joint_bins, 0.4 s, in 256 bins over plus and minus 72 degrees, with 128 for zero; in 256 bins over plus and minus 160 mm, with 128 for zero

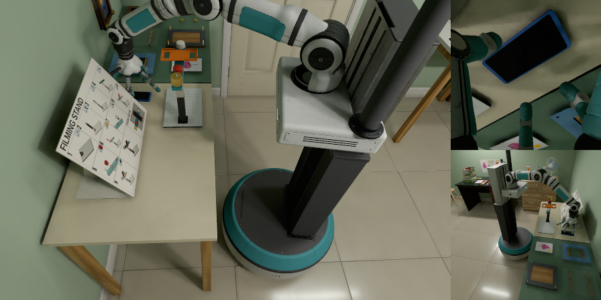R joints 16 73 51 -3 56 70, 740 -203 822, -1 -4 -100, 9 -99 4, 89, tips 0 -53 147, 112 -36 129, 31 42 147, -31 43 147, -108 -35 133. Torso joints 739. Base. Camera 281 753 1647, 3 -62 -78, -99 -11 5

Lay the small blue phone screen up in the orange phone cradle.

128 130 127 128 127 128 144 128 128 128 128 128 128 128 128 128 128 128 128 128 128 128 128 128 128 128
